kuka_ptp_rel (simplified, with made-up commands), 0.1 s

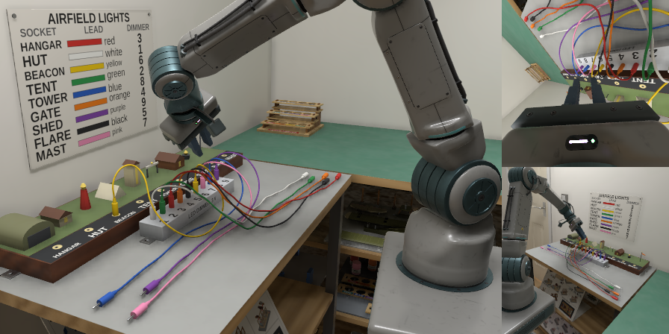R joints -37 22 -26 102 -36 67 53, 543 -13 162, 9 -67 -74, 42 69 -58, 20. Torso joints 390. Base. Camera 138 847 426, 31 -90 -31, -94 -33 0

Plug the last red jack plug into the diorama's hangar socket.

PTP_REL {A1 1.29, A2 -2.11, A3 0.12, A4 3.28, A5 -1.98, A6 -0.87, A7 -6.63}
